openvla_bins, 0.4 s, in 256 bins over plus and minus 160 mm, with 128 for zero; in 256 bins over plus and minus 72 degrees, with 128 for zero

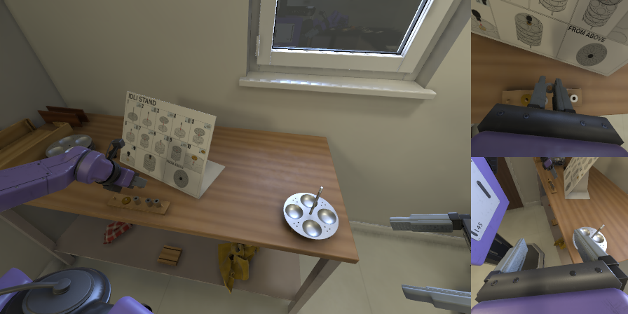R 267 153 311, -76 20 62, 32 -71 63, 94. L -324 84 671, 18 31 93, 94 24 -26, 18. Base. Head 27 41. Camera 1412, 0 -75 -66

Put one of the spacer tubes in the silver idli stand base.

128 128 128 128 128 128 255 206 122 114 128 145 142 0 128 128 128 128 128
